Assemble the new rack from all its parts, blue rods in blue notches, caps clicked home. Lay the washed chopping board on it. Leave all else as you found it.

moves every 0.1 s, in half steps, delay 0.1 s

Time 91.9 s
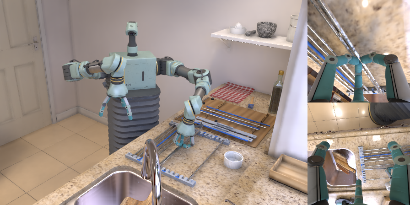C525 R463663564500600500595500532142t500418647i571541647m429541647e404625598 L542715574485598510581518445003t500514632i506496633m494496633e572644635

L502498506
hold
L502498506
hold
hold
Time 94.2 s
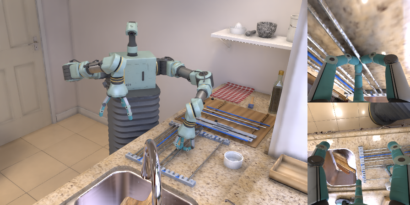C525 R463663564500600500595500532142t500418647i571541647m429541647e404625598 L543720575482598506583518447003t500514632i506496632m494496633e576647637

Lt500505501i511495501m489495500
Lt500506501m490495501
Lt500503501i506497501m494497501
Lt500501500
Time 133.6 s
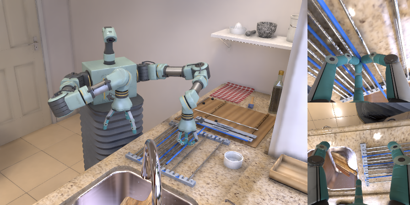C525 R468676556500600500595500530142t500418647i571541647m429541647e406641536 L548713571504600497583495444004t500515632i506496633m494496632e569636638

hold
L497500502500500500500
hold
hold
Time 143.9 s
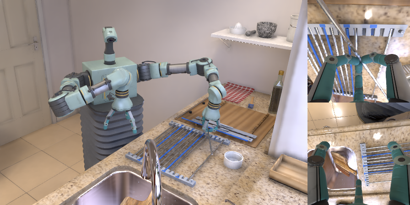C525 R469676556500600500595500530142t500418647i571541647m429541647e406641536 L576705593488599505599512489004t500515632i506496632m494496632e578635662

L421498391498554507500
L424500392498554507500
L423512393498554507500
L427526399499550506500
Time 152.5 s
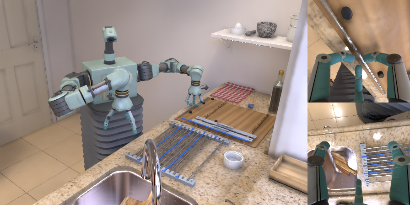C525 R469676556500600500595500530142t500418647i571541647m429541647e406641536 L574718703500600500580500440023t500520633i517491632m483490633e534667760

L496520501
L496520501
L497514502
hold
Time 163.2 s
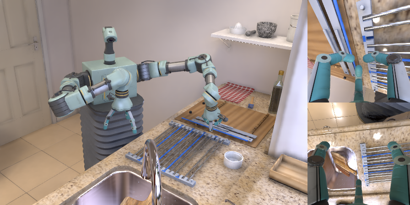C525 R469676556500600500595500530142t500418647i571541647m429541647e406641536 L589706612519592534472539412023t500520632i517490633m483490632e576629659

L525518572520546503500
L518538557514536502500
L512552539508526501500
L504546522506514501500
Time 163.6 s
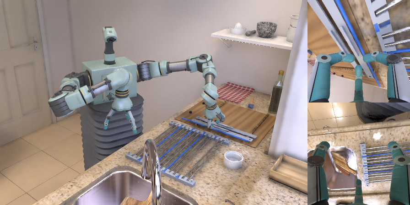C525 R469676556500600500595500530142t500418647i571541647m429541647e406641536 L593708623526589537451545425023t500520632i517490633m483490632e578631667

L500528510
hold
hold
hold
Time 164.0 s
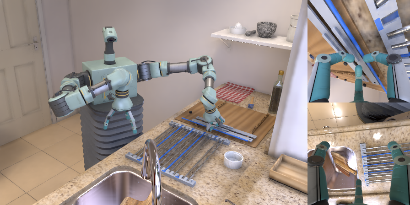C525 R469676556500600500595500530142t500418647i571541647m429541647e406641536 L594714625528588538447547430023t500520632i517490633m483490632e579635668

hold
L497504502
L498512501
L498518501
L498518501
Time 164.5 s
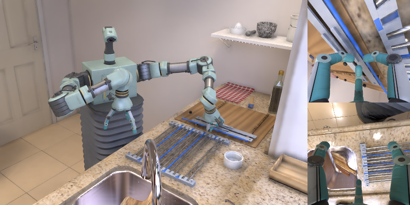C525 R469676556500600500595500530142t500418647i571541647m429541647e406641536 L594715625528588538447547430023t500520632i517490633m483490632e579635668

L497512500
L496506501
hold
L497500502
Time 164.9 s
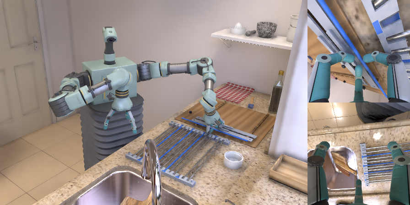C525 R469676556500600500595500530142t500418647i571541647m429541647e406641536 L594717625528588538447547430023t500520632i517490632m483490632e579636668

hold
hold
Lt500494500i496502500m504502500
hold
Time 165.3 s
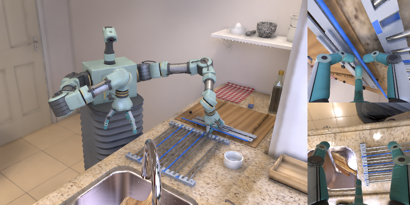C525 R469676556500600500595500530142t500418647i571541647m429541647e406641536 L594718625528588538447547429023t500519632i517490633m483490632e579637668

Li496502500m504502500
Lt500496500i496502500m504502500
Lt500496500i496502500m504502500
Li496503500m504503500
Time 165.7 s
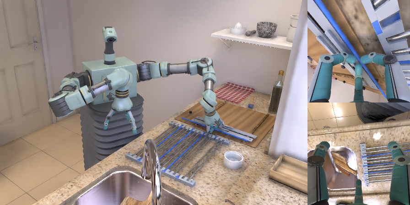C525 R469676556500600500595500530142t500418647i571541647m429541647e406641536 L594718625528588538447547430012t500513632i512493633m488493632e579637668

Lt500501500i495503500m504503500
Li495504499m504504499
Li495504499m505504499
Li495504499m505504499
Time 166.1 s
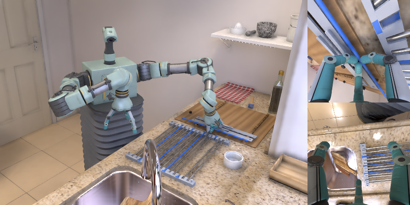C525 R469676556500600500595500530142t500418647i571541647m429541647e406641536 L594718625528588538447547430007t500514633i508494634m491494633e579637668

Lm505504499
Lt500497499i497503497m503502497
Lt500496498i495503495m504503495
hold
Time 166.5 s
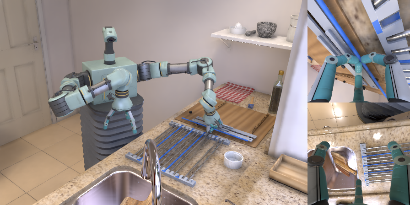C525 R469676556500600500595500530142t500418647i571541647m429541647e406641536 L594718625528588538447547430005t500514633i507495634m493495634e579637668

L497484500t500495497i494504495m505504495
L497458500i494505494
L491434489496492498500t500494497i493505494m506505495
L482424471490478497500m507505494
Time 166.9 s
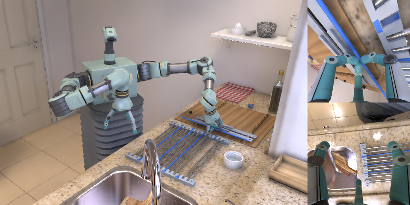C525 R469676556500600500595500530142t500418647i571541647m429541647e406641536 L594715625528588538447547430005t500514633i506495633m493495633e579636668

L473434452486464498500
L468452439483456498500
L464472434483452498500
L463486430482450496500
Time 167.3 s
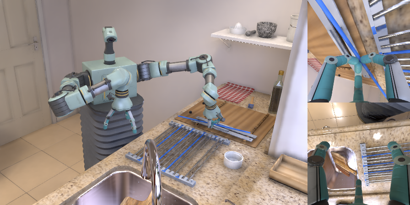C525 R469676556500600500595500530142t500418647i571541647m429541647e406641536 L591706618523590536460542419004t500513633i506495633m493495633e578631666

L462492431482450496500
L462494431480450497500
L463496432480450497500
L463496432480450497500
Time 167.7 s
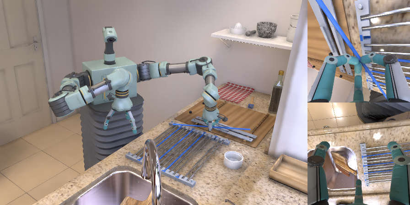C525 R469676556500600500595500530142t500418647i571541647m429541647e406641536 L585705607516593532483535408004t500513633i506495633m493495633e576633658

L465496431480450497500
L462496431480450497500
L462496431480450497500
L463496432479450496500
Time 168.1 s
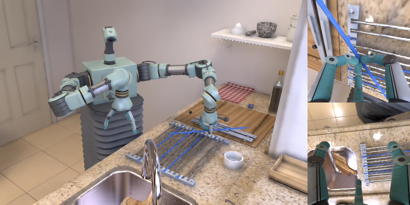C525 R469676556500600500595500530142t500418647i571541647m429541647e406641536 L580705597509596526509526404004t500513633i506495633m493495633e575636652

L463496432479450496500
L463496432480450497500
L463496432480450497500
L463498432480450497500
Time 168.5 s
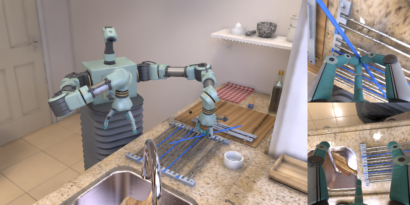C525 R469676556500600500595500530142t500418647i571541647m429541647e406641536 L575705586505598518534515407004t500513633i506495633m493495633e574638647

L463496432480450497500
L462498434480450497500
L460498432480450497500
L462500434480450497500
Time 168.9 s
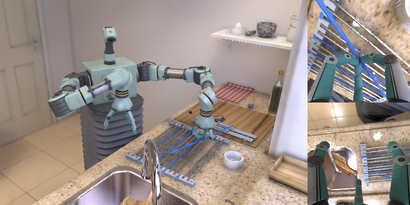C525 R469676556500600500595500530142t500418647i571541647m429541647e406641536 L570705575503599510557506418004t500513633i506495633m493495633e572641641

L463508432480450497500
L463520432480450497500
L468540442483456498500
L477558460488470497500
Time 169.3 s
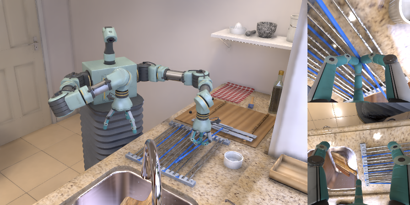C525 R469676556500600500595500530142t500418647i571541647m429541647e406641536 L565707565503600501576498435004t500513633i506495633m493495633e569645636

L487558480
L492540493496492498500
hold
L497504502
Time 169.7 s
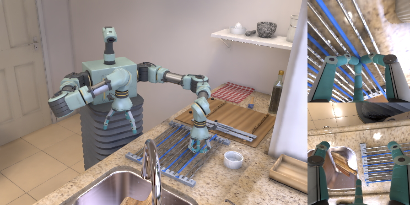C525 R469676556500600500595500530142t500418647i571541647m429541647e406641536 L563716560504600497582495443004t500513633i506495633m493495633e568651633

hold
hold
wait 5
L497504502500502500500
L497510502
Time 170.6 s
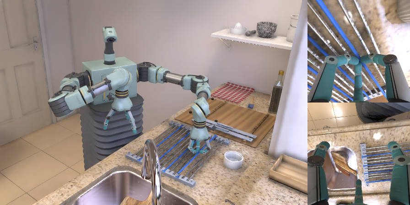C525 R469676556500600500595500530142t500418647i571541647m429541647e406641536 L563716561505600497582494444004t500513633i506495633m493495633e568652633

L497516502
L497514502
L499510506
L500506507
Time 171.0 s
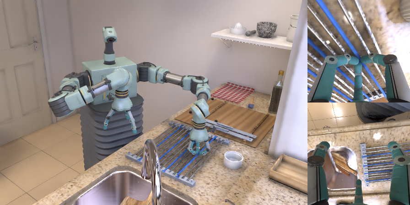C525 R469676556500600500595500530142t500418647i571541647m429541647e406641536 L563718561504600497582495443004t500513633i506495633m493495633e568653633

L500504507
L501504504502500499500
L500504503503500498500
L498504501
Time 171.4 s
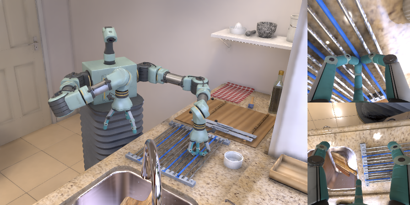C525 R469676556500600500595500530142t500418647i571541647m429541647e406641536 L563720561505600497582495443004t500513633i506495633m493495633e568654633

hold
hold
hold
hold
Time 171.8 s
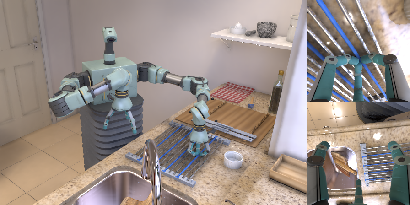C525 R469676556500600500595500530142t500418647i571541647m429541647e406641536 L563720561505600498582495443004t500513633i506495633m494495633e568654633

Lt500498497i498503495m502503496
Lt500504499i507498498m494498499
Lt500508501i512495500m488495500
Lt500509502i512494501m487494501
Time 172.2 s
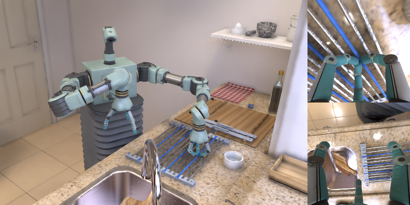C525 R469676556500600500595500530142t500418647i571541647m429541647e406641536 L563720561505600498582495443006t500514632i507495632m493494631e568654633

Lt500506501m490495501
Lm493496501
Li502499500m495497501
L498494504
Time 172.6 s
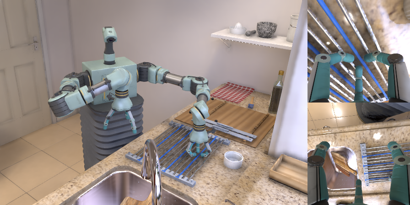C525 R469676556500600500595500530142t500418647i571541647m429541647e406641536 L563720561505600498582495443027t500522633i518490632m481490632e568654633

R500498507500494500500 L497472502
R501498514500488500500 L499444506500498500500m498497502
R501496522499480498500 L511418521500488500500
R504496528499474498500 L526410540500476500500t500499500m502501500
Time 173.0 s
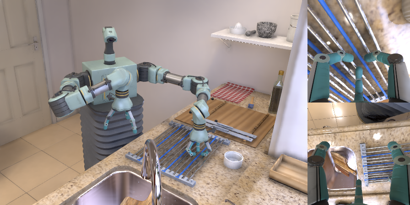C525 R469676557500600500595500532142t500418647i571541647m429541647e406641536 L563718561505600498582495443031t500523633i519489632m478488633e568653633

R504496532499468498500 L542426561498462501500
R508496537500466500500 L550452575500454503500m503502499
R508496537500464500500 L556476583500448503500
R509498538500462500500 L557488584500446503500
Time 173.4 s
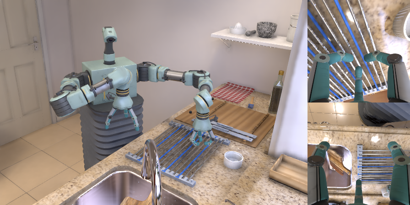C525 R469676561500600500589500546142t500418647i571541647m429541647e408640536 L568707568505600499590495456029t500522633i519489633m480488633e571646640

R508498537500462500500 L559494583500446503500
R506498538500462500500 L557496584500446503500
R505496536500462500500 L557498584500446503500
R506496538500462500500 L557496584498446501500
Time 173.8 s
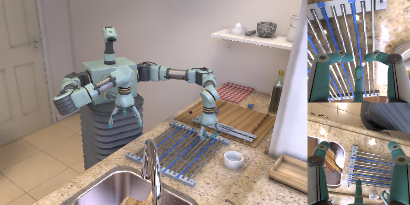C525 R471676566500600500579500562142t500418647i571541647m429541647e411639537 L577706581504600500598496482028t500522633i519489633m481489633e577647652

R505496536500462500500 L557496584498446501500
R506498538500462500500 L557496584498446501500
R506498538500462500500 L556498586500446503500
R505498536500462500500 L557498584500446503500
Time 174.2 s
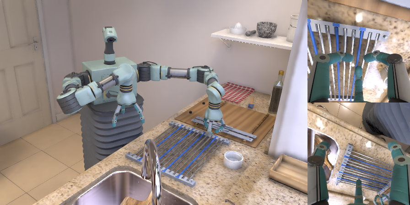C525 R472676572500600500565500576142t500418647i571541647m429541647e415638538 L585705593503600499599497510028t500522633i519489633m481489633e580648664

R505496536500462500500 L557498584500446503500
R504496538500462500500e528500506 L557496584500446503500
R504496538500462500500 L557496584500446503500
R505496536500462500500 L556496586500446503500
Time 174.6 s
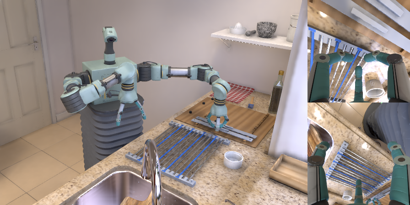C525 R474676577500600500549500587142t500418647i571541647m429541647e419637539 L594706606501600500593499538028t500522633i519489633m481489633e581649676

R505498536500462500500 L556496586500446503500
R505498536500464500500 L557498584500446500500
R505498536502464499500 L557506584500446500500
R506496534502468499500 L555518581500448500500
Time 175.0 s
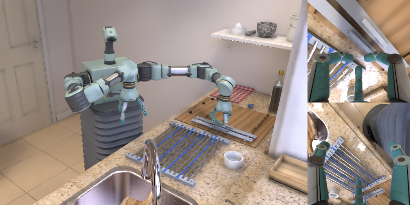C525 R475676582500600499530501595142t500418647i571541647m429541647e423636540 L603706619500600500579501562028t500522633i519489633m481489633e581650686

R504496528502472499500 L542538564498460501500
R503496523500476500500 L526552543498474501500
L511544521500486500500
R499498508500490500500 L503528510
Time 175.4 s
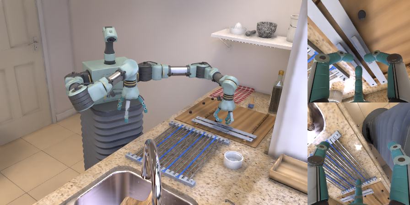C525 R476676587500600500515500599142t500418647i571541647m429541647e426636541 L610710629499600499562501578028t500522633i519489633m481489633e580652694

hold
hold
hold
hold
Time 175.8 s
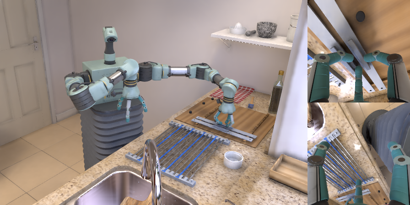C525 R476676588500600500511500599142t500418647i571541647m429541647e427635542 L611714630499600499560501580028t500522633i519489633m481489633e580654695

R497498502
L497496500
L496496498
hold
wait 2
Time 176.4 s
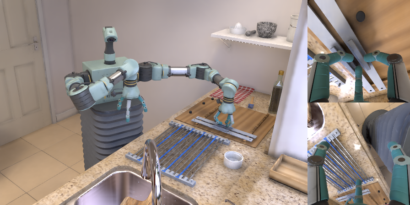C525 R476676588500600500511500599142t500418647i571541647m429541647e427635542 L611714630499600499560501580028t500522633i519489633m481489633e580654694

hold
L497502502
L495510504
L495516504
L495518504498500501500
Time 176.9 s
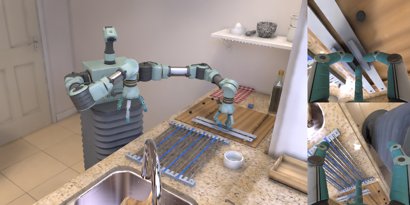C525 R476676588500600500511500599142t500418647i571541647m429541647e427635542 L611715630499600499560501580028t500522633i519489633m481489633e580654694

L497512502
hold
hold
hold
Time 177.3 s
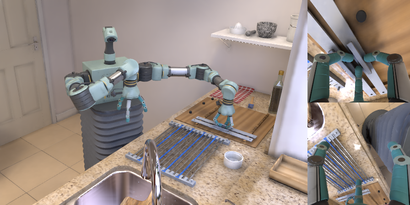C525 R476676588500600500511500599142t500418647i571541647m429541647e427635542 L611717630499600499560502580028t500522633i519489633m481489633e580655695

hold
Lt500496500i496502500m504503500
hold
Lt500496500i496502500m504502500
Lt500496500i496503500m505502500
Lt500496500i496503500m505502500
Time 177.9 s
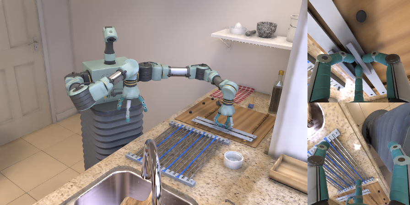C525 R476676588500600500511500599142t500418647i571541647m429541647e427635542 L611718630499600499560502580021t500518633i516491633m484491633e580655695

Lt500501500i498501500m504503500
Li500500499m505503499
Lt500502499i501500499m505504499
Lm505504499
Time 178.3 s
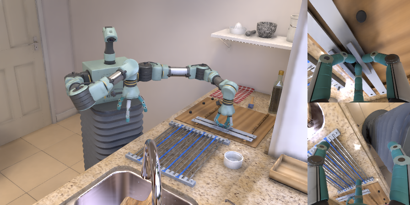C525 R476676588500600500511500599142t500418647i571541647m429541647e427635542 L611717630499600499560502580017t500518633i514492633m488492633e580655695

Lt500498499i500501500m501501499
Lt500494497i494503497m504503496
Lt500490495i490506494m508505493
Lt500489493i488507491m511508490
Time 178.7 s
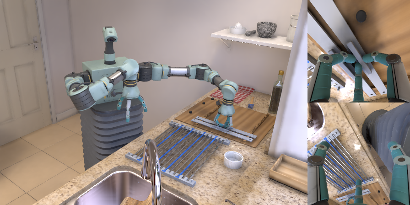C525 R476676588500600500511500599142t500418647i571541647m429541647e427635542 L611718630499600499560502580015t500518633i514492632m491494633e580655695

Lt500491494i491506493
L497482500t500489494i494507495m508509492
L496458501i495507496m507510493
L476436498t500490494
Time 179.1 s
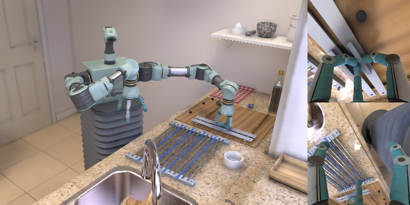C525 R476676588500600500511500599142t500418647i571541647m429541647e427635542 L611717630499600499560502580008t500517632i508493629m495493631e580655695

L442424494502498499500
L404432490502496499500
L373454486i496508495m506511493
L356476487502494499500
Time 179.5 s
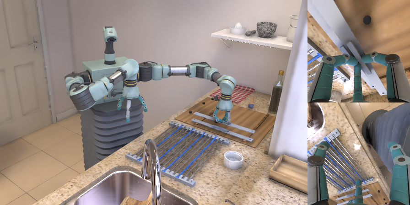C525 R476676588500600500511500599142t500418647i571541647m429541647e427635542 L605708629499600499560501580008t500517633i508493630m495493631e580652696

L351494486502494499500
L366512490
L397532491
L434536496t500489493i496508496m505511493
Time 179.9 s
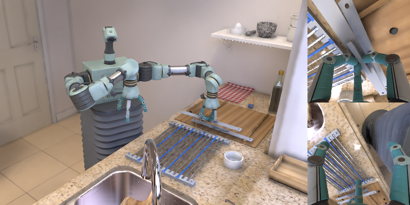C525 R476676588500600500511500599142t500418647i571541647m429541647e427635542 L584706627500600500557500582008t500517633i508493630m495494631e580652697

L463528498
hold
L493504500
Li498508496m504512493
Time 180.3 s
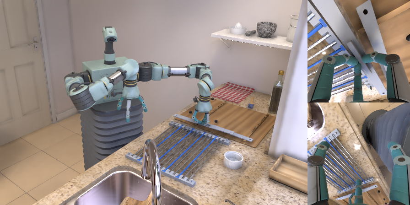C525 R476676588500600500511500599142t500418647i571541647m429541647e427635542 L576711626500600500557500582008t500517633i508494630m495494631e580654697

hold
L497496500500498500500
hold
hold
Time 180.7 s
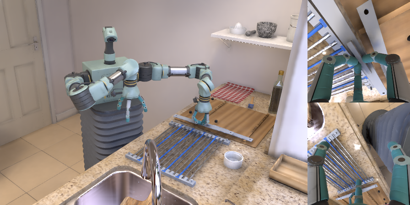C525 R476676588500600500511500599142t500418647i571541647m429541647e427635542 L576711626500600500557500582008t500517633i508494630m495494631e580654697

hold
L483498481497500502500t500488492i499508496m503512493
L467502460496500505500
L459506446495500506500
